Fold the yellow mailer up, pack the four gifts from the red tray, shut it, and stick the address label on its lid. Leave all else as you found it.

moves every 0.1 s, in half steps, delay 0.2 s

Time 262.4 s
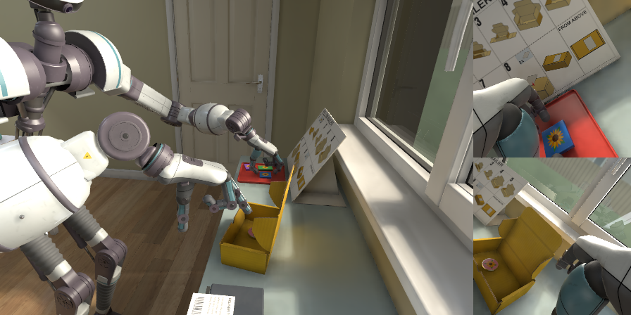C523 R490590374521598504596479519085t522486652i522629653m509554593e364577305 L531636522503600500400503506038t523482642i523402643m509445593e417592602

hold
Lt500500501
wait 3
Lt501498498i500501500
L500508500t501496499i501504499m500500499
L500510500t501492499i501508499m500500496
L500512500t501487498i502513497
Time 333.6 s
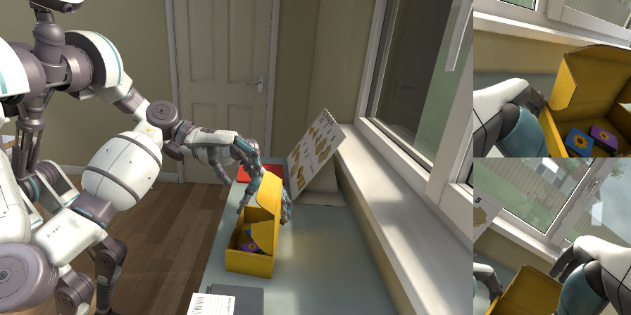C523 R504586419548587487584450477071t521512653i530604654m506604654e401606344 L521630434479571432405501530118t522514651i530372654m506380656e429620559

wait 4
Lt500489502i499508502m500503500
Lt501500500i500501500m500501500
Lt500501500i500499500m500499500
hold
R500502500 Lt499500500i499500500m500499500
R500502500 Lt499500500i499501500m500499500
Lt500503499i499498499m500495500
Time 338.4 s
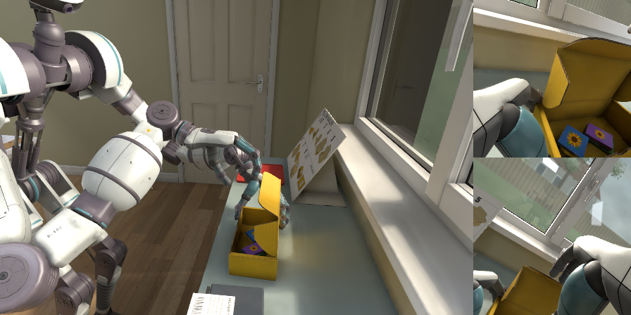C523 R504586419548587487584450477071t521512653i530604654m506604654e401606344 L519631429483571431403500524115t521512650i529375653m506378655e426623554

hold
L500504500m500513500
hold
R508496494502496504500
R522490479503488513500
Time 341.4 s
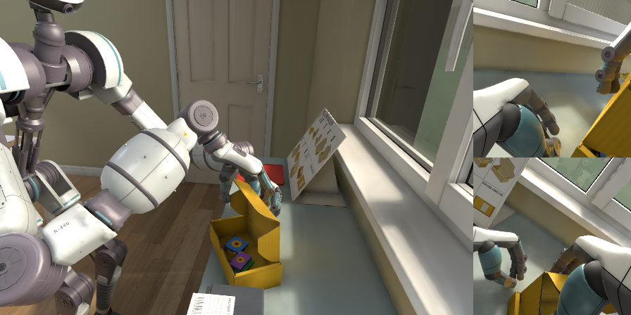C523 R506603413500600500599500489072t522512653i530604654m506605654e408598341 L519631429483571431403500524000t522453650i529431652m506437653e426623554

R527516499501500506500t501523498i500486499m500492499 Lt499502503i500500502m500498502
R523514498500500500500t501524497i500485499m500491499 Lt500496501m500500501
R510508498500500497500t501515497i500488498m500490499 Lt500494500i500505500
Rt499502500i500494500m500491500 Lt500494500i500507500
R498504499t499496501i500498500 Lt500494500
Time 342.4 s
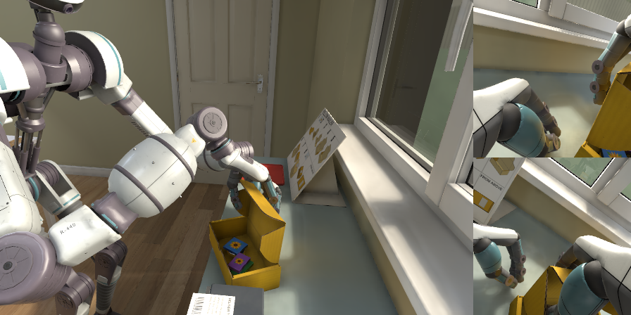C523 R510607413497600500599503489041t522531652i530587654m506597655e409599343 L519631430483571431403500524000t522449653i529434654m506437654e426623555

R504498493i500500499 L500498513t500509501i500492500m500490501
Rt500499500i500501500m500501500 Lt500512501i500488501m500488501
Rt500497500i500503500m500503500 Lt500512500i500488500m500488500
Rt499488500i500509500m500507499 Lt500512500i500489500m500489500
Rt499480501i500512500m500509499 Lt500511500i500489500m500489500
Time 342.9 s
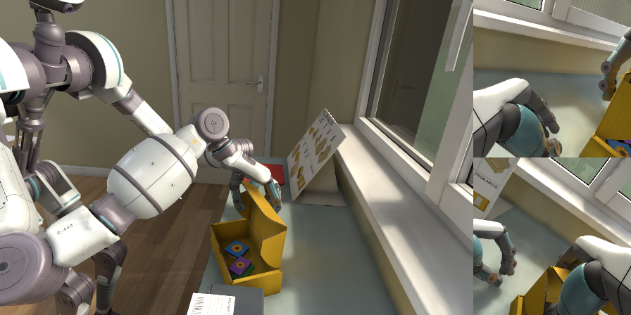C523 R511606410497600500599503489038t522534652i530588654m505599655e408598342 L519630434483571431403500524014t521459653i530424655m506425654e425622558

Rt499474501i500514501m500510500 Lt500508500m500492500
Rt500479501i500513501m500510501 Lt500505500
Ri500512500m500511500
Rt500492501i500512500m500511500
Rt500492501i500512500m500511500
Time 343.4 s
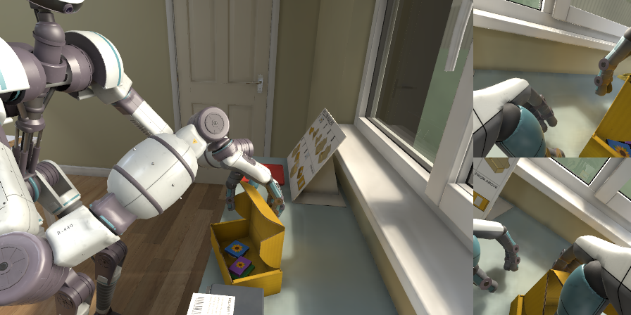C523 R511606410497600500599503489083t521506653i530606655m505612655e408598342 L519630434483571431403500524040t521472653i530412655m506412654e426622558

Rt500490500i500511500m500511500
Rt500491500i500508500m500509500
Rt500493499i500505500m501505500
Rm501500500
R498496499 L499498502501502498500
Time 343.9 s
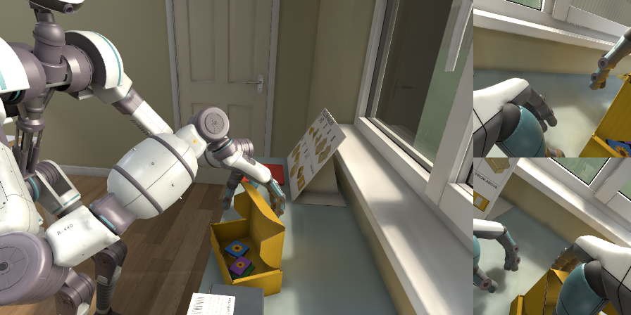C523 R511606410497600500599503489114t521492653i530623655m505629655e408598342 L519630434483571431403500524041t521473653i530411655m506411654e426622558

R499464492m500497500 L489488514508510494500
R500430484t500501500m500497500e521466487 L476476527513518487500
R500420484m500497500e526460488 L466468532518522484500
R498432490e522466492 L463470526520524482500
R499440492 L463470516520524482500
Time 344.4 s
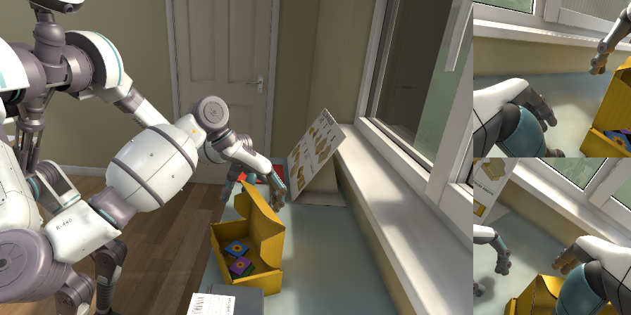C523 R511597408497600500599503489115t521490653i530625655m506626655e410595341 L516627438482576437405504532041t521473653i530411655m506411654e427619562

R502438488 L462470508518526484500
R504428485 L456470503518526484500
R501416477500498500500t500504501i500499500m500499500 L452468499518524484500
R473428457501490493500t500507501i500495500m500495500 L447468498518524484500
R443454437501480486500t500510501i500492500m500492500 L445470494518524484500
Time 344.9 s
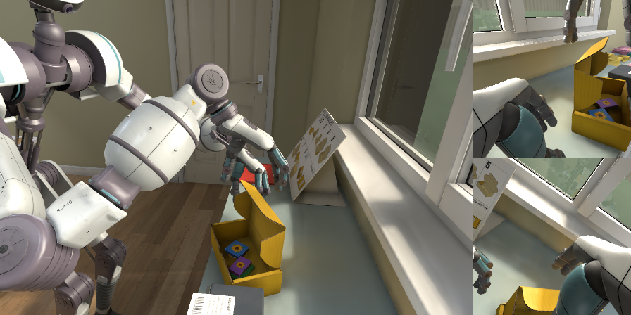C523 R511580405497600500599503489113t521491653i530625655m506625655e416587339 L505620442483588455415511552041t521473653i530411655m506411654e431611571

R434476420502474481500t500511500i500490500m500490500 L445470491518524484500
R445488413504474480500t500509500i500490500m500489500 L448472488518524484500
R461500409502474481500t500508500i500490500m500489500e379504424 L455476489518526484500
R475510404502474481500t500500499i500501500m499500500 L460482485520526485500
R487516396502472481500t500506500i500497500m500499500 L465482471520524485500
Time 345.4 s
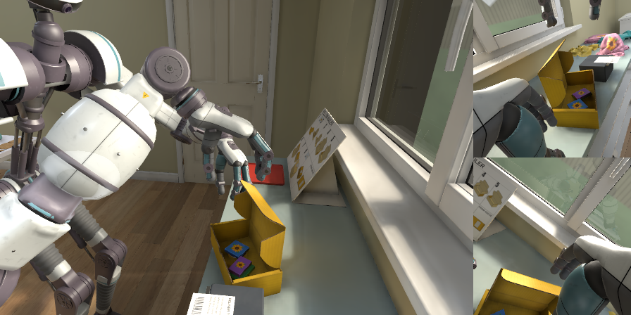C523 R500570387511599502599489507086t521505654i530611655m506612655e400585325 L492614441490596473430513570041t521473653i530411655m506411654e437605574

R493522396502474481500t500498500i500500499m500498500 L469484453518524484500
R497516428503484487500t500502500i500497500m500495500 L473488442518524484500
R500510469t500503500i500496500m500495500 L480490437518524484500
Rt500503500 L490494440518524484500
Rt500503500m500498500 L500502446518524484500
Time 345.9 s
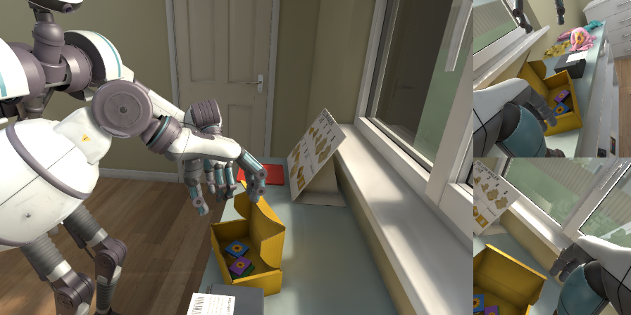C523 R497573366524597507593475526079t521508654i530608655m506607655e373584311 L484610431500600490448509585041t521473653i530411655m506411654e447602565

Rt500509500i500495500m500496500 L506510448520524482500
Rt500499500i500499500m500499500 L509516451518522484500
Rt500501500i500499500m500499500 L507512467510514490500
Rt500497500i500502500m500501500
hold
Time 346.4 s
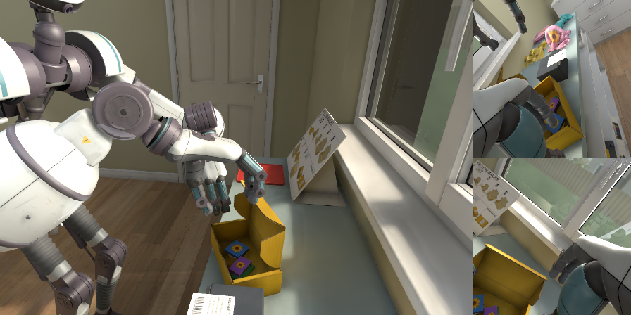C523 R498574366523597507594476525069t521513654i530602655m506603655e373585311 L486612419514599505467500594041t521473653i530411655m506411654e458598547

hold
hold
hold
hold
hold
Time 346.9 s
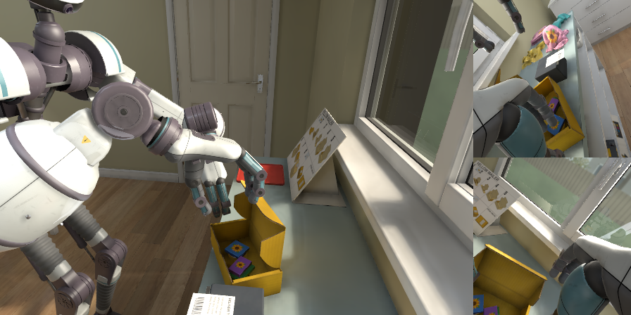C523 R498574366524597507594476525071t521512654i530604655m506604655e373585311 L486612419514599505467500595041t521473653i530411655m506411654e459598546

hold
R498500499 L507518488500504500500
R498500499 L513538477500506500500
L512552479e494512492
L508552491
L504554498
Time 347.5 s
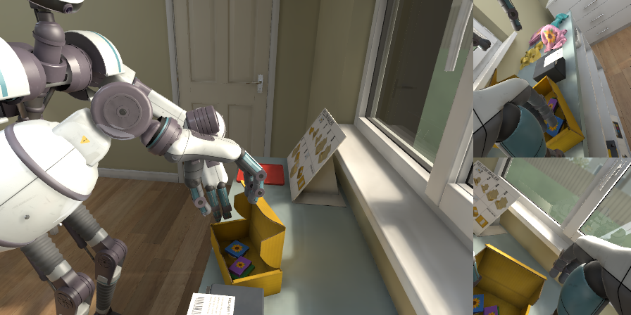C523 R497574366524597507594476525071t521512654i530604655m506604655e372585311 L487616416514599505470500595041t521473653i530411655m506411654e459599545

L503552500
L501532498
hold
hold
L500502500t500497500i500503500m500501500
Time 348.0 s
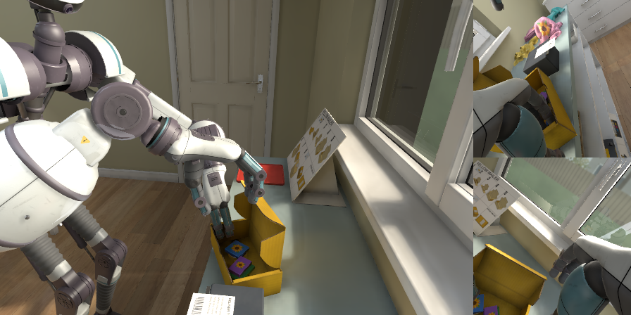C523 R497574366524597507594476525071t521512654i530604655m506604655e372585311 L489628415514599505470500595041t521473653i530411655m506411654e455603545

Lt500494500i500506500m500505500
hold
Lt500495500i500506500m500505500
Lt500496500i500506500m500505500
Lt500496500i500506500m500505500
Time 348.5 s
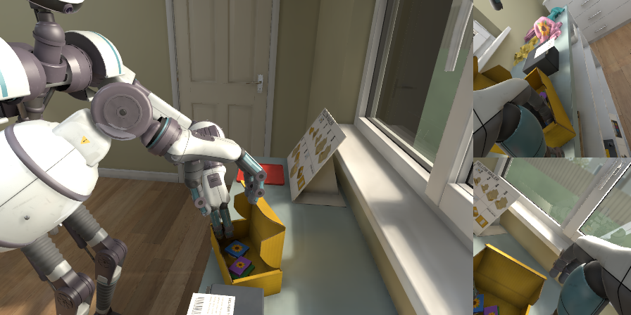C523 R497574366523597507594476525071t521512654i530604655m506604655e372585311 L489628415514599505470500595032t521468653i530416655m506415654e455603545

Lt500496500i500506500m500505500
Lt500496500i500506500m500505500
Lt500496500i500501500m500505500
Lt500496500m500505500
Lt500496500m500505500
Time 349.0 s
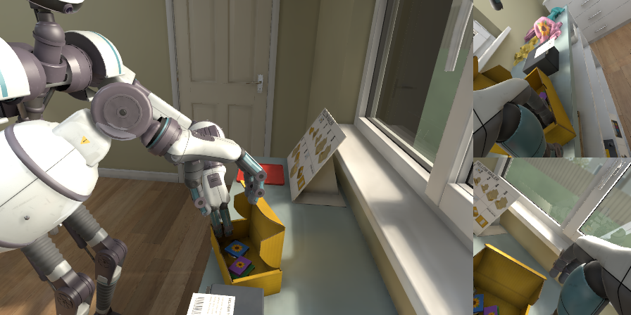C523 R497574366523597507594476525071t521512654i530604655m506604655e372585311 L489628415514599505470500595018t522462653i530424655m506422654e455603545

Lt500496500m499500500
Lt500496500m500499500
Lt500495500
hold
Lt500496498i500505498m500502499
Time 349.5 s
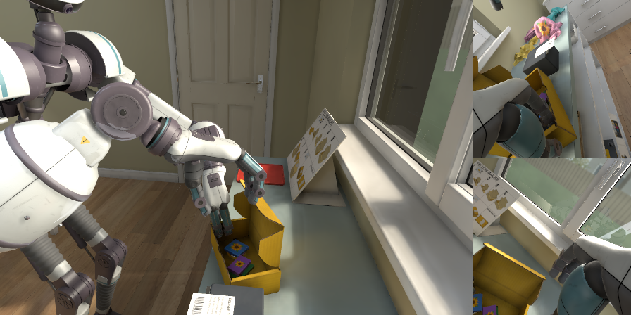C523 R497574366523597507594476525071t521512654i530604655m506604655e372585311 L489628415514599505470500595011t522456653i530424655m505426655e455603545

Lt501488496i500510497m500505498
Lt502481492i500515495m500508497
Lt502480492m500508497
L500498500t502480492
hold
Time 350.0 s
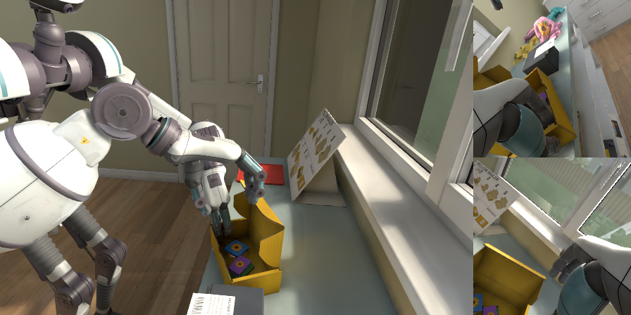C523 R498574366523597507594476525071t521512654i530604655m506604655e372585311 L489628415514599505470500595004t522452652i530428654m506427654e455603545

Li499513495
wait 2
L505500504
L509500508
L519500515500502500500
L525498523500504500500
L533498530500508500500
L536498532500514500500
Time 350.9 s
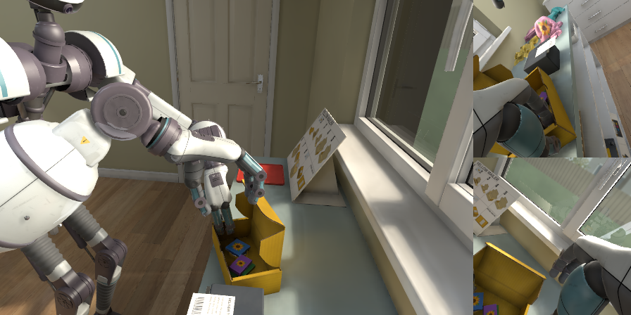C523 R497574366524597507594476525071t521512654i530604655m506604655e372585311 L490628416514599505471500596004t522452652i529428654m505427654e455602547

L540500536500520500500
L543500538500524500500
L544500541500526500500
L544500541500526500500
L543498538500526500500
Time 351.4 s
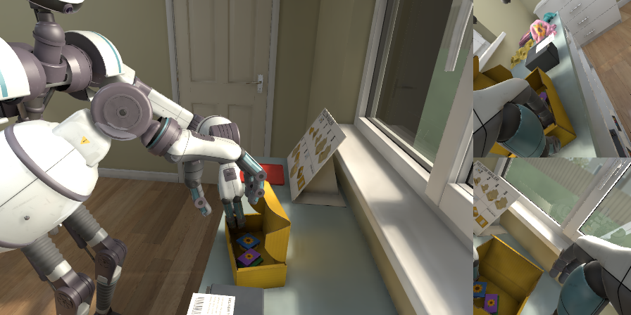C523 R497574366524597507594476525071t521512654i530604655m506604655e372585311 L500628424515599503484500599004t522452652i529428654m505427654e457597554

L540496533500526500500
L534498531500524500500
L530502527500520500500
L520500519502514501500
L514498511502510501500
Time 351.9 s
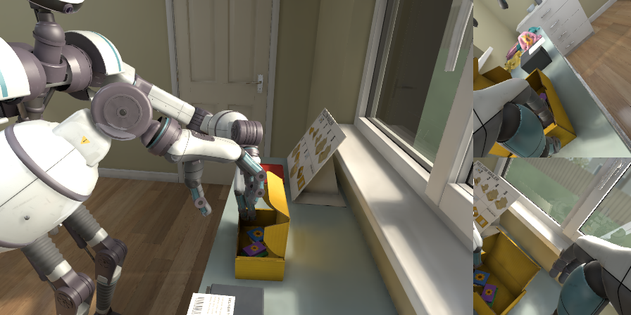C523 R498574366524597507594476525071t521512654i530604655m506604655e372585311 L510628434516599499507500600004t522452652i529428654m505427654e459591560

hold
L502500501
hold
hold
Lt501490497i500506498m501504498
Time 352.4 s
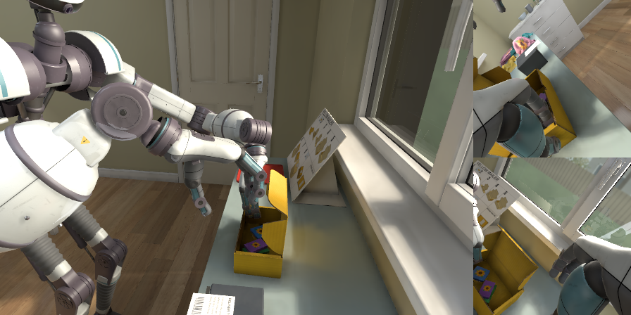C523 R497574366523597507594476525071t521512654i530604655m506604655e372585311 L513628437515599498515500599004t522452652i529428654m505428654e460589560

Lt500501500i500501500m500501500
Li500499500m500499500
hold
Lt500500499i500499500m500499500
Li500499500m500498500
Lt500505500i500495500m500495500
L500500500t500512501i500490500m500492500
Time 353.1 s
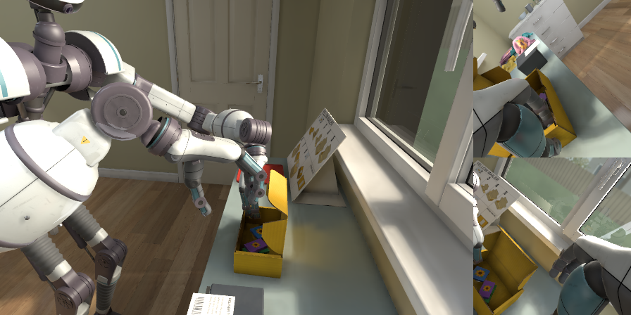C523 R498574366523597507594476525071t521512654i530604655m506604655e372585311 L513628437515599498515500599009t522455652i529426654m505426654e460589560

Lt500514501i500489500m500491500
hold
Lt500504500i500498500
hold
hold
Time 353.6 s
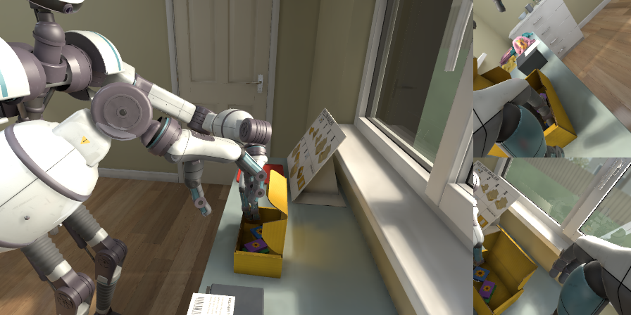C523 R497574366523597507594476525071t521512654i530604655m506604655e372585311 L513628437515599498515500599033t521469653i529414654m505416654e460589560

hold
L500470500e509482505
L499440504
L497424513
R501502506 L491436524499498502500
R507502529500506497500 L494454526498488509500
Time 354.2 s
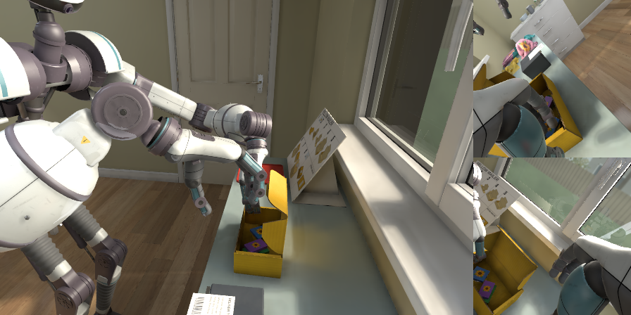C523 R498574366524597507594476525071t521512654i530604655m506604655e372585311 L513620437515599498515500599033t521469653i529415654m505415654e461586561

R514502555498512496500 L497470523497478516500
R520504571499516494500 L498486522495470522500
R523506573499516494500 L499488523493468521500
R521508572499516494500 L498490522493468521500
R521508572499516494500 L498492522496470520500
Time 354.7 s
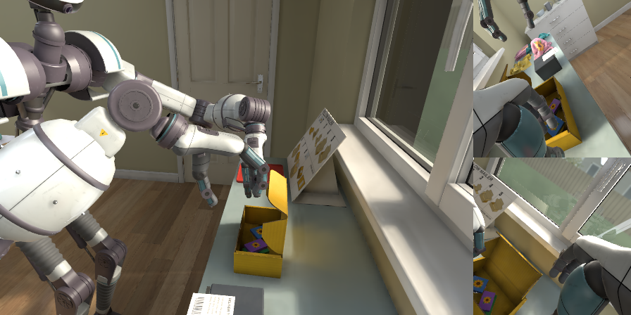C523 R501574377527596505595473517071t521512654i530604655m506604655e378588315 L511611443505600497498503600033t521469653i529415654m505415654e460583566

R522510570499518494500 L499496523496470520500
R525512570499518494500 L499498523495470522500
R526512568499516494500 L502502523493468521500
R526514568499516494500 L504502524495468519500
R528516567498516493500 L501504524495470519500
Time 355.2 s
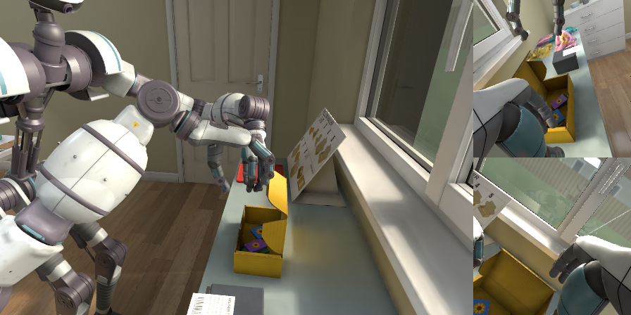C523 R507577394531595501595469503071t521512654i530604655m506604655e391596328 L510610448488599492471504596033t521469653i529415654m505415654e456583572

R528518567498516493500 L499506523495470519500
R531518567499516494500 L501508524496468520500e480498530
R529518563499516494500 L501510524496470520500
R518512541 L500508516497482513500
R507504516500504497500
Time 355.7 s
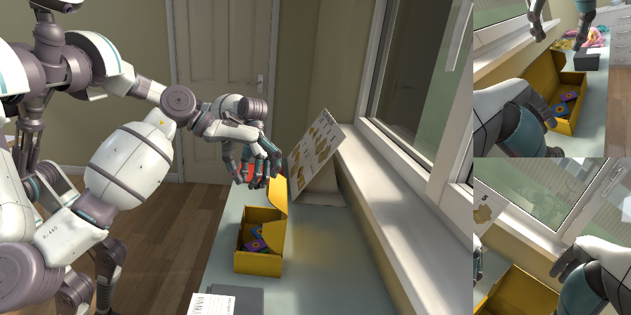C523 R514581411536593496593464489071t521512654i530604655m506604655e404604343 L510611454475595483445501583033t521469653i529415654m505415654e451584578

hold
R498502496
hold
Lt500502500i501498501m500499500
Lt500511502i501487503m500492501
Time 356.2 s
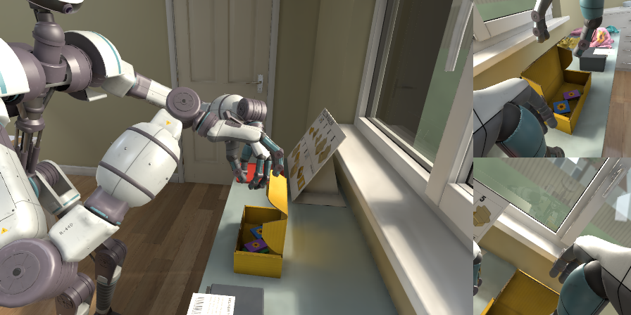C523 R515582414537593495592463486071t521512654i530604655m506604655e407606349 L509612455472594480441499580033t521469653i529415654m505415654e450584580

Lt500526503i500473503m500478503
Lt500533500i500462499m500470502
Lt500532497i500472497m501467499
Lt500522496i500482496m501477498
Li500493498m500485498
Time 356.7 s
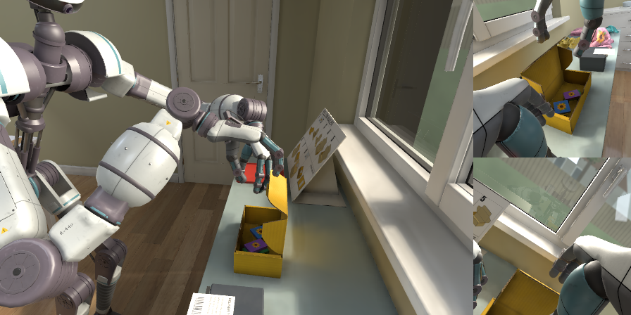C523 R516582414537593495592463487071t521512654i530604655m506604655e407606349 L510612455472594480441499581091t521497655i530381656m505390657e450584580

hold
hold
L489524491
L480546486
L482552488
